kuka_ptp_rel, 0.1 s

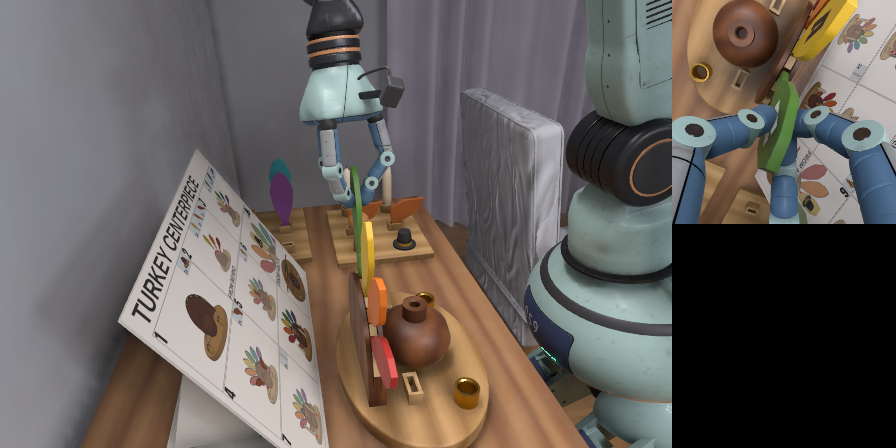R joints -2 -3 108 13 68 -4, 366 68 255, -5 22 -97, 100 1 -5, 3, tips 0 -13 146, 7 4 144, -7 4 144. Torso joints 202. Base. Camera 427 559 481, -7 -88 -47, -99 11 -6

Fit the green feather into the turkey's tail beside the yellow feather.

PTP_REL {A1 -0.07, A2 0.14, A3 0.22, A4 0.03, A5 -0.36, A6 -0.01}
GRIP(0.0)
